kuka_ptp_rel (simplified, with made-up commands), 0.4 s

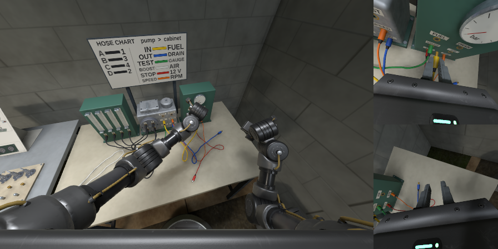R joints 16 2 12 121 -35 -102 61, 547 -338 187, 57 -23 -79, -60 -77 -21, 25. L joints 46 -12 -49 64 17 -77 53, 699 -53 162, 65 1 -76, 25 -94 21, 13. Torso joints 874. Base. Head 0 48. Camera 129 0 718, 67 0 -74, 0 -100 0

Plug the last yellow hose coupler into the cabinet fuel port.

R: PTP_REL {A1 0.02, A2 0.02, A3 -0.03, A4 -0.04, A5 -0.01, A6 0.01, A7 0.05}
L: PTP_REL {A1 0.39, A2 -0.25, A3 1.14, A4 -1.37, A5 -0.66, A6 0.99, A7 -0.36}
L: GRIP(0.0)
